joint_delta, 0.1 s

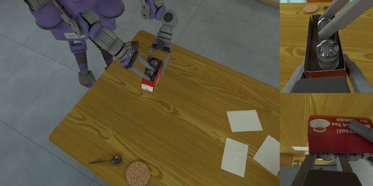R joints -35 28 123 23 42 147, 486 274 908, 38 64 -67, -83 56 6, 39. L joints 36 23 147 58 70 -83, 444 308 860, 66 -45 -60, -56 -83 0, 65. Torso joints 285. Camera 942 143 1608, -47 9 -88, 22 98 -2

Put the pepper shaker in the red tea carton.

R499482475499499501499 L501499501503501498494
